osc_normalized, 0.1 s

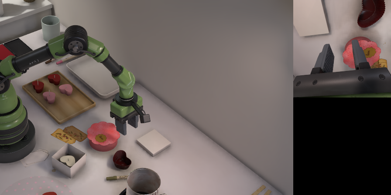R 296 -243 88, -1 -13 -99, -100 -6 2, 40. Camera -448 -1016 1157, 55 52 -66, 73 -67 8

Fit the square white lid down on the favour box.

[0.097, -0.017, -0.009, -0.033, -0.019, -0.018, 0.15]
